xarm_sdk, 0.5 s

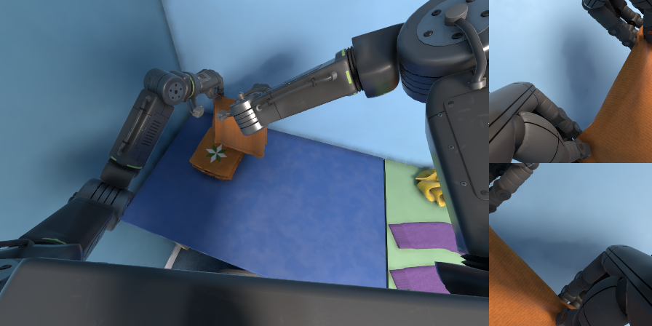R 596 -1 1082, 42 -13 -90, 90 -9 43, 2, tips 9 29 104, 18 43 106, 2 44 107, -11 40 103, -23 40 92. L 633 126 1082, 41 -13 -90, -69 60 -40, 0, tips 16 -31 105, 18 -45 106, 4 -42 106, -11 -38 102, -23 -40 92. Base. Head 4 57. Camera 125 6 1497, 54 4 -84, 8 -100 0
right.set_servo_cartesian([595.9, -0.7, 1081.5, 154.4, 4.5, 82.0])
right.set_gripper_position(17)
right.move_thumb(9.1, 29.0, 104.3)
right.move_index(18.2, 43.0, 105.8)
right.move_middle(2.4, 43.6, 107.4)
right.move_ring(-10.5, 40.3, 103.1)
right.move_little(-23.2, 39.8, 91.8)
left.set_servo_cartesian([633.3, 126.0, 1081.5, -156.0, 9.3, -126.9])
left.set_gripper_position(1)
left.move_thumb(15.9, -30.8, 104.8)
left.move_index(18.1, -44.5, 106.2)
left.move_middle(4.1, -42.3, 106.4)
left.move_ring(-10.5, -38.0, 102.1)
left.move_little(-23.2, -40.2, 91.9)
base.move(0.0, 0.0, 0.0)
head.move(4.5, 57.3)

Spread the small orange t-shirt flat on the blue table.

right.set_servo_cartesian([622.1, 15.4, 1081.3, 153.0, 5.0, 81.8])
right.set_gripper_position(0)
right.move_thumb(18.7, 68.1, 81.6)
right.move_index(15.1, 19.5, 93.1)
right.move_middle(4.7, 28.7, 98.8)
right.move_ring(-9.1, 33.8, 99.7)
right.move_little(-23.3, 40.0, 91.7)
left.set_servo_cartesian([660.3, 142.7, 1081.6, -154.7, 9.8, -127.2])
left.set_gripper_position(0)
left.move_thumb(18.3, -69.5, 81.3)
left.move_index(14.6, -17.8, 91.7)
left.move_middle(4.4, -29.8, 98.9)
left.move_ring(-10.3, -38.1, 101.7)
left.move_little(-23.1, -40.4, 91.9)
